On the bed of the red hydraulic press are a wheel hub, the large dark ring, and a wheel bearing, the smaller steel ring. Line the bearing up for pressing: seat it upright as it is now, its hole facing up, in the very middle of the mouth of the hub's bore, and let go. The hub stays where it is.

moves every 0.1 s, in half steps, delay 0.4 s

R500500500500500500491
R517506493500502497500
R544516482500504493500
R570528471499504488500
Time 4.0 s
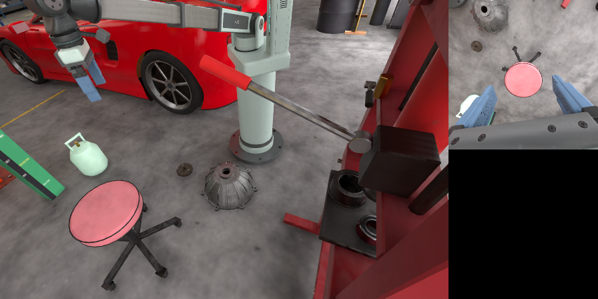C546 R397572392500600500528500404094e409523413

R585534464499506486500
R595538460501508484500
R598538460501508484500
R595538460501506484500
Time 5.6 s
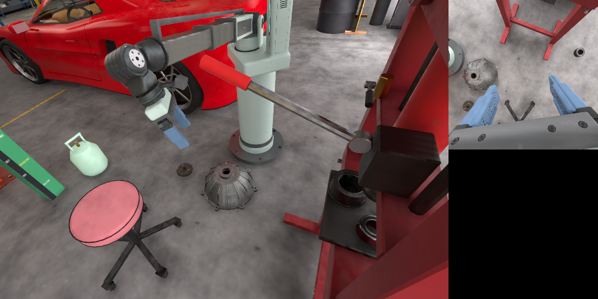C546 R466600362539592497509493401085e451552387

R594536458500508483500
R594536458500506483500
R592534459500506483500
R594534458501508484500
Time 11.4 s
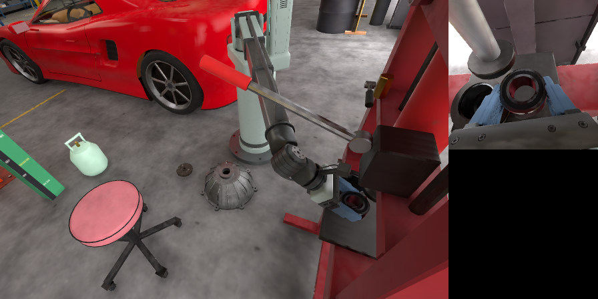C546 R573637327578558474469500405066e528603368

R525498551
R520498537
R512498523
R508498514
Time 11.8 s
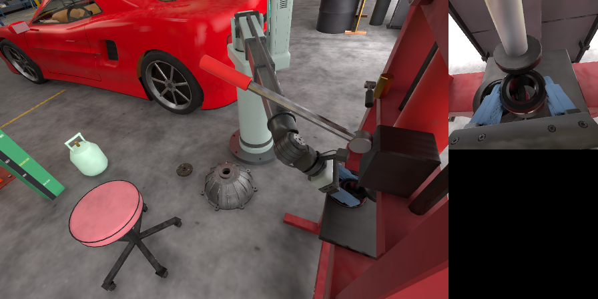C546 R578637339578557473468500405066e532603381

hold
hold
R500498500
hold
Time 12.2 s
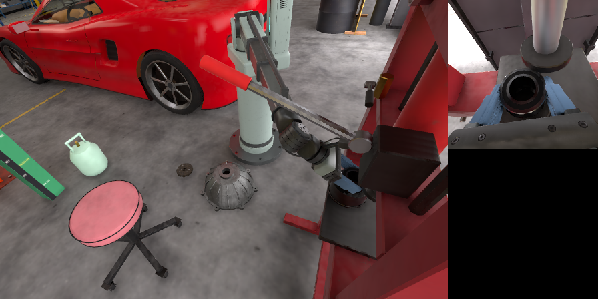C546 R582637347578557474468500405066e535603387

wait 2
R498500501
R498502501
R500502500
R500502500
R500504500
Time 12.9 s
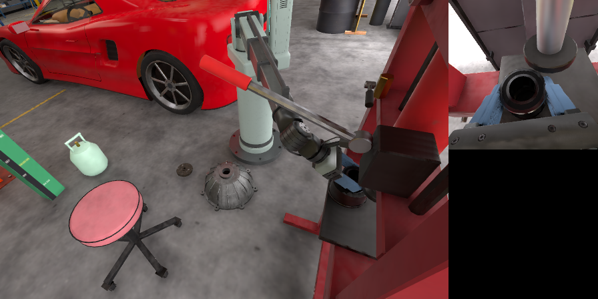C546 R582637347578557474468500405066e535603387

R498504501
R500502500
R500500500
hold
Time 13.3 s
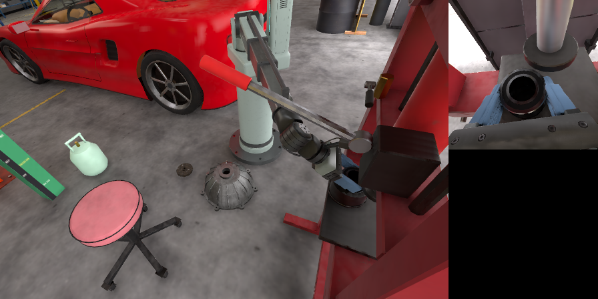C546 R582638347578557474468500405066e535604387

hold
R500500500500500500519
hold
hold
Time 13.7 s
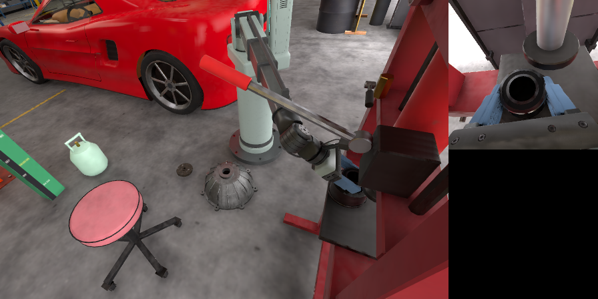C546 R582639347578557474468500405066e535605387

hold
hold
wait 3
R491494504
R474482509
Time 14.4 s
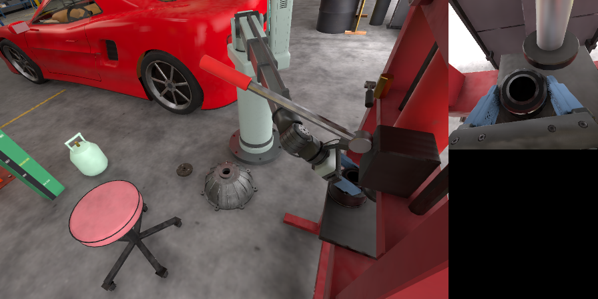C546 R582639347578557474468500405085e535605387

R452466516
R434452521
R428446523
R432450523
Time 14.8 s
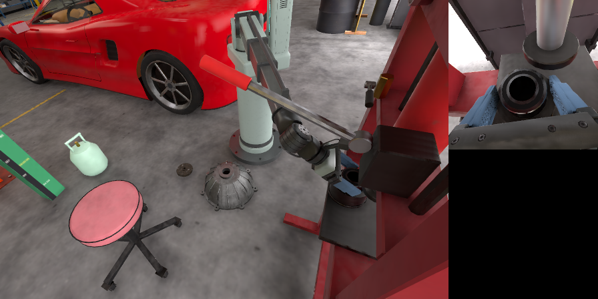C546 R581638348578557474468500405085e533603388

R455468516
R478484507
hold
hold
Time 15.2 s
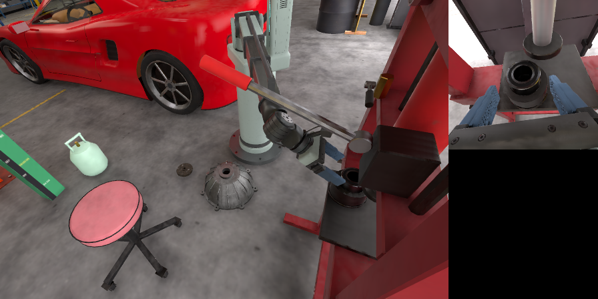C546 R567627352578557474468500405085e521594393

hold
hold
hold
R500500500
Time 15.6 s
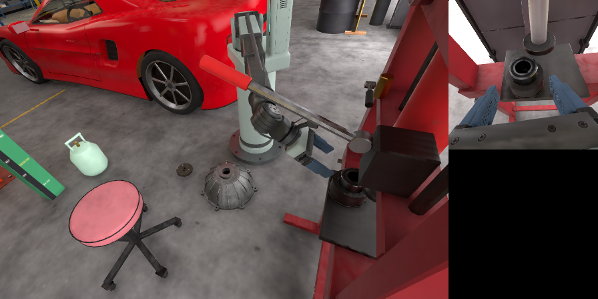C546 R563624354578557474468500405085e518592394

hold
hold
hold
hold
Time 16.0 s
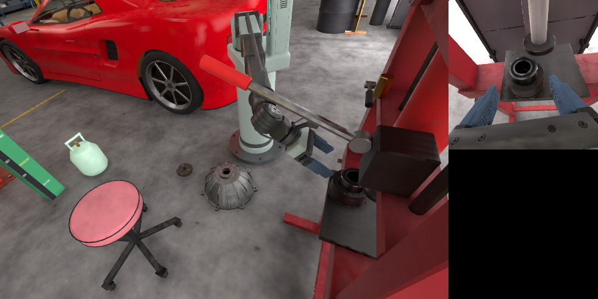C546 R563625354578557474468500405085e518592394

hold
hold
hold
hold
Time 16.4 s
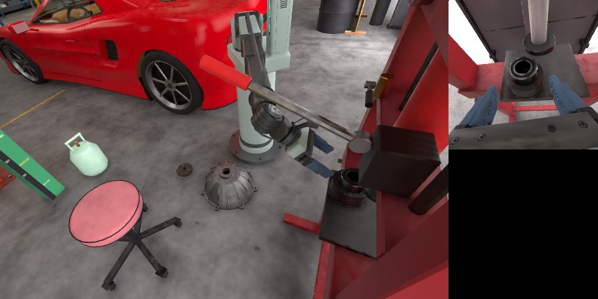C546 R563625354578557474468500405085e518592394

done
